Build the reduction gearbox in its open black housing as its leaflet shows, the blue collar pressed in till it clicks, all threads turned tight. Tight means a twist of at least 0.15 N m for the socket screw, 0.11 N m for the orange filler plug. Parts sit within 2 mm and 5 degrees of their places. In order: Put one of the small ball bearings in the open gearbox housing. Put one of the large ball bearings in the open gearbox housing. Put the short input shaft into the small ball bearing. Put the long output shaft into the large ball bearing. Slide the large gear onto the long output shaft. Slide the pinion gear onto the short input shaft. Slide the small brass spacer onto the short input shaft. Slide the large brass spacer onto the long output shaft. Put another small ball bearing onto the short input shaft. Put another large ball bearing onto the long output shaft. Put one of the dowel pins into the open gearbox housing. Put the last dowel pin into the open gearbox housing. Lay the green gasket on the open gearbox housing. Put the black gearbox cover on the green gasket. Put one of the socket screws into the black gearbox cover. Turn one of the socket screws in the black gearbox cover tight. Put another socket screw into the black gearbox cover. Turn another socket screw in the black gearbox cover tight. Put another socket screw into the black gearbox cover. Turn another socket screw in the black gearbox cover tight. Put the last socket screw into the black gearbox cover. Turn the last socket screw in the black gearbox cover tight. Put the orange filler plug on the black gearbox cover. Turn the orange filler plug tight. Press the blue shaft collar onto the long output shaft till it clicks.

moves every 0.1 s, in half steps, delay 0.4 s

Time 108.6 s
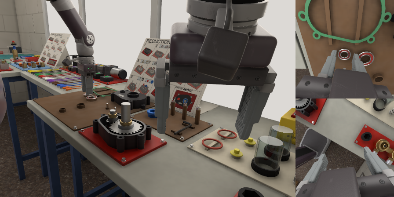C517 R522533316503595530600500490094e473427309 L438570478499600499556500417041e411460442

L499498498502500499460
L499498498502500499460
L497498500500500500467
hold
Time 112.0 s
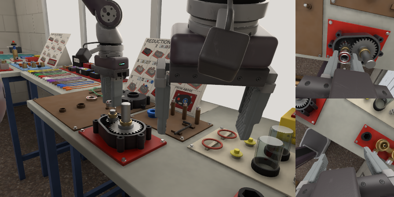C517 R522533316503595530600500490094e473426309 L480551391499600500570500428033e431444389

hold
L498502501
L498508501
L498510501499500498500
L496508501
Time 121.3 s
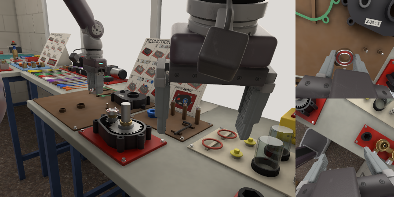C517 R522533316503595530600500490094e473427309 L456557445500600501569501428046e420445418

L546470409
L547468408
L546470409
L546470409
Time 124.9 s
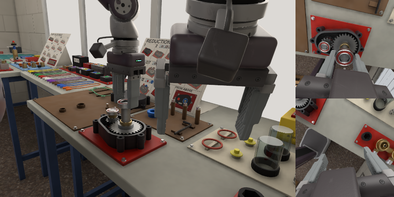C517 R522533316503595530600500490094e473427309 L490546380500600500570500428046e434448383

L496498501500500500510
L496498501500500500507
hold
L496488501
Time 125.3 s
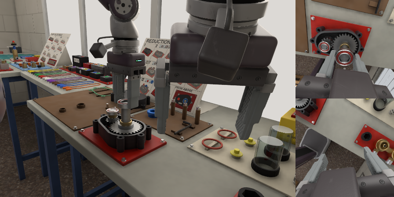C517 R522533316503595530600500490094e473426309 L490546380500600500570500428046e434448383

L496476501
L497480500
hold
hold
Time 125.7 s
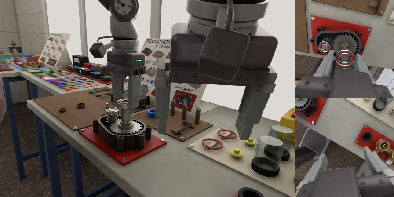C517 R522533316503595530600500490094e473426309 L490545380500600500570500428053e434447383

hold
L496498501500500500476
L496498501
hold
hold
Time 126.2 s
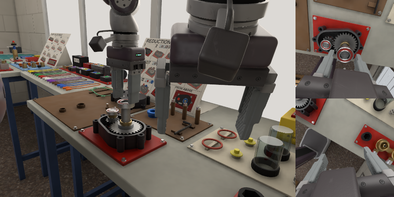C517 R522533316503595530600500490094e473426309 L490543380500600500570500428053e433446383

L497502500
L497508500
L497512500
L497516500
L497522500
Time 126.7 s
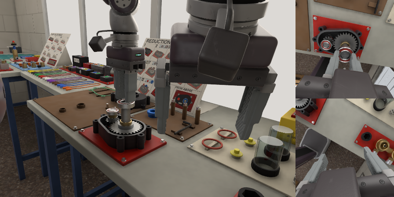C517 R522533316503595530600500490094e473426309 L490543380500600500570500428029e433446383

L496528501
L496534501
L496536501
L496534501
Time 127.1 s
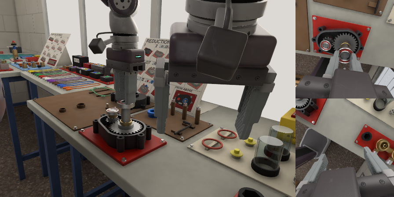C517 R522532316503595530600500490094e473426309 L490544380500600500570500428029e434447383

L496534501
L496536501
L496536501
L496536501
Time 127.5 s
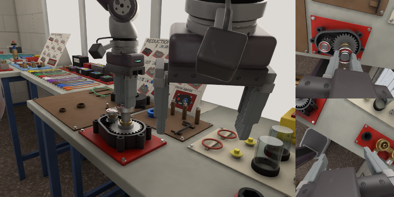C517 R522533316503595530600500490094e473427309 L490547380500600500570500428029e435448383

L496536501
L496534501
L496532501
L494530502
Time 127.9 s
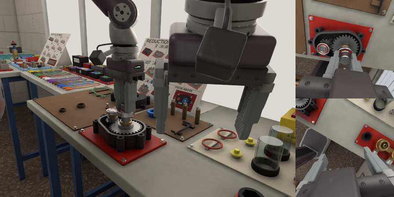C517 R522533316503595530600500490094e473427309 L490551380500600500570500428029e436450383

L494528502
L493526500
hold
hold
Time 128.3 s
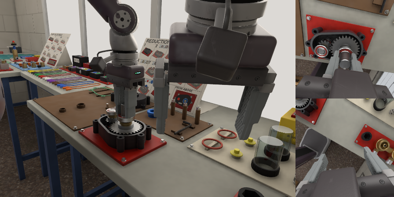C517 R522533316503595530600500490094e473427309 L490554380500600500570500428029e437452383

L496512501
L498496501
L498480501
L498464501
L493444500
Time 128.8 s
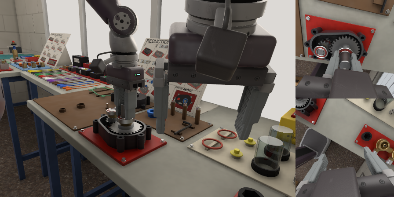C517 R522533316503595530600500490094e473427309 L490554380501600500570500428029e437452383

L492430506
L487436536
L479450574501500502493
L471472594
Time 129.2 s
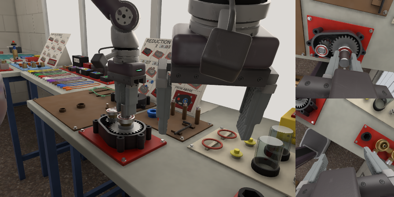C517 R522533316503595530600500490094e473426309 L490549380500600500570500428029e434448383

L470490602
L469498605
L468500604
L466502605
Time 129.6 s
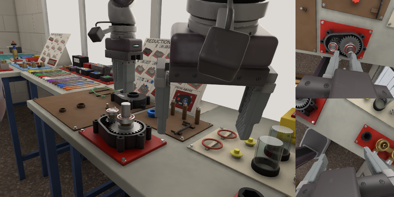C517 R522533316503595530600500490094e473426309 L487537391500600500570500428022e428440390

L468508604
L473534586
L479560564
L488574535
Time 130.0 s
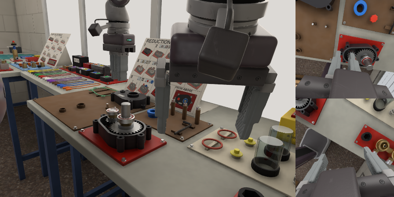C517 R522533316503595530600500490094e473427309 L481536414500600499570500428022e425439401

L495576511
L497560500
L496542498
L494520499
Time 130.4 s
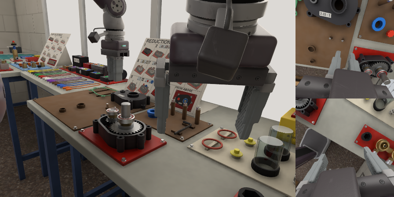C517 R522533316503595530600500490094e473427309 L476545431499600499570500428022e427446410

L497506500
hold
hold
L497512500
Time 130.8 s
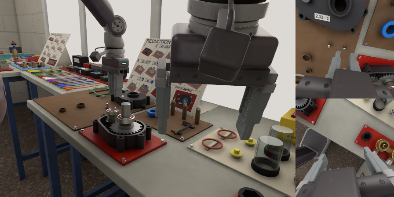C517 R522533316503595530600500490094e473426309 L476557431499600500570501428022e430451411

L496526501
L496536501499502498500
L497540500
L496536498
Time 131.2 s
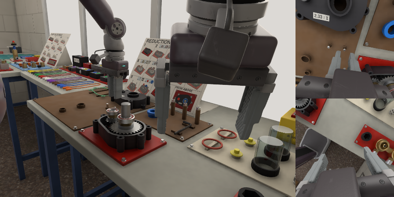C517 R522533316503595530600500490094e473427309 L476558431499600500570500428022e430452411

L497526500
L497514500
hold
hold
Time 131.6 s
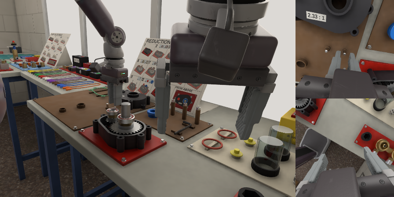C517 R522533316503595530600500490094e473427309 L475566431500600499569500428022e433457413

L497498500500500500478
hold
hold
hold
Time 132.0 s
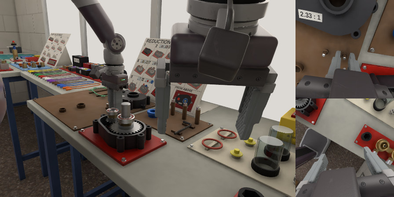C517 R522533316503595530600500490094e473427309 L475569431500600500569500428022e433459413

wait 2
L497490500
L497478500
L498466497
L496460491
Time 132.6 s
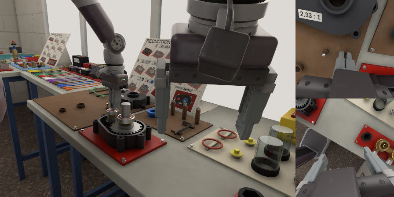C517 R522533316503595530600500490094e473427309 L475569431500600500569500428006e433459413

L492458471
L490460451
L489464432
L488470420
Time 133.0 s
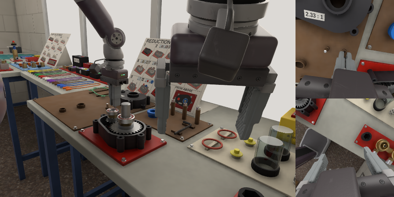C517 R522533316503595530600500490094e473427309 L475562430500600500569500428006e431454411

L485476417
L486482422
L488494435
L490508448
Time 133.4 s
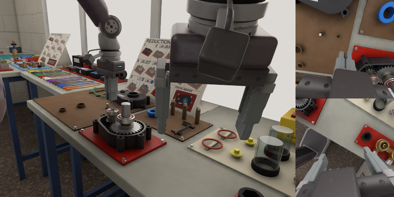C517 R522533316503595530600500490094e473427309 L474555416500600500569500428006e428446403

L494520470
L496522488
L498512497
hold
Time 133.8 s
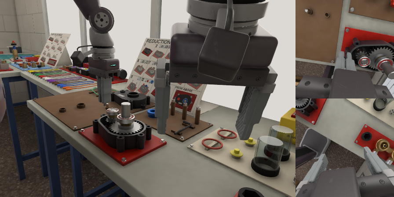C517 R522533316503595530600500490094e473427309 L471554401500600500569500428006e427443395

hold
L497500500
L498502501
L498506501
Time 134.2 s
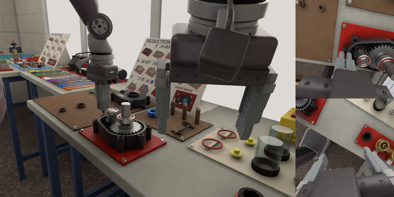C517 R522533316503595530600500490094e473427309 L471557400499600500569500428007e429444394

L498506501
L498506501499498498500
L497506500
L497506500
L497504500
